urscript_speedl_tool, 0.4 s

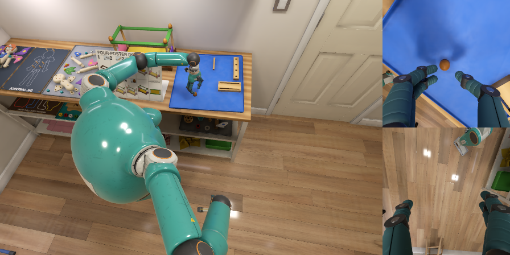R 61 959 113, 0 100 1, -3 -1 100, 126, tips 0 -75 146, 12 74 147, -12 74 147. L -26 957 851, 1 100 -1, 77 0 63, 33, tips 0 26 146, 12 -25 146, -12 -25 147. Base. Camera 1024, -5 86 51, 100 5 0

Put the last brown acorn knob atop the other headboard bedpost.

speedl(in_tool([0.000, 0.000, 0.000, 0.00, 0.00, 0.00]), a=5) # right
rq_move(0) # right
set_thumb([0.000, 0.000, 0.000]) # right
set_index([0.000, 0.000, 0.000]) # right
set_middle([0.000, 0.000, 0.000]) # right
speedl(in_tool([0.005, -0.001, 0.026, 0.00, 0.01, 0.00]), a=5) # left
rq_move(188) # left
set_thumb([0.000, 0.000, 0.000]) # left
set_index([0.000, 0.000, 0.000]) # left
set_middle([0.000, 0.000, 0.000]) # left
set_base([0.000, 0.000, 0.000])
